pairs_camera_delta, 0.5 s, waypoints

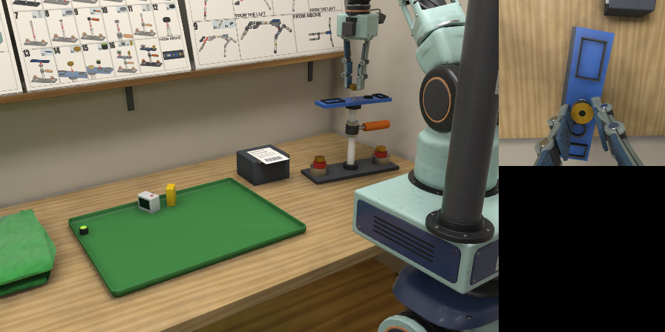R 293 -237 1390, 2 93 37, -72 -24 65, 28. Base. Camera 568, -2 -93 -36

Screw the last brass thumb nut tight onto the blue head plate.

position x=+2 y=+19 z=+9 rotation rx=+0.2 ry=-0.1 rz=+0.0 grip=-9
